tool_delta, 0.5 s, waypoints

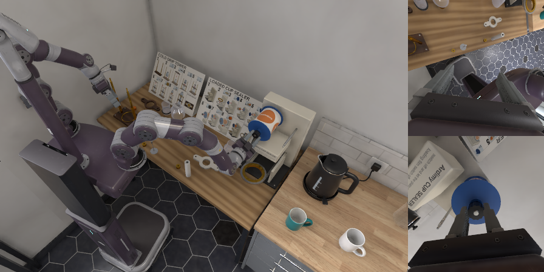R 235 1009 829, 62 1 79, -69 -49 54, 34. L -438 915 982, 41 90 -13, 38 -30 -87, 94. Base. Camera 1352, -1 77 64, 100 1 0

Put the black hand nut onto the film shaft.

R497498502500500624486 L500500500 B500500500
